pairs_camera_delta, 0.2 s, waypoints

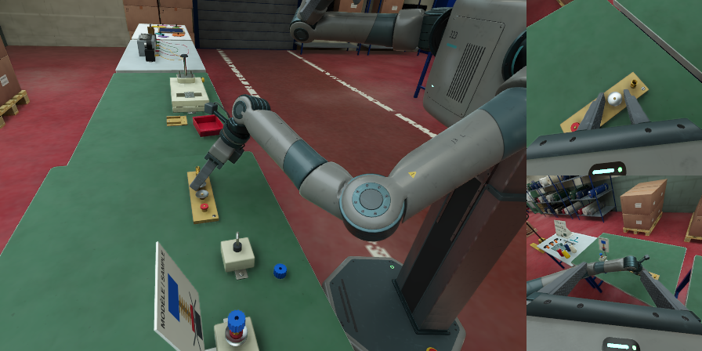R 151 -389 672, -49 81 -33, -69 -12 72, 128. L -177 13 817, -58 61 54, 22 -51 83, 45. Camera 496, 6 -84 -54

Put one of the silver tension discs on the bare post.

R: position x=+0 y=+0 z=+0 rotation rx=+0.0 ry=+0.0 rz=+0.1 | L: position x=+1 y=+0 z=-1 grip=-16
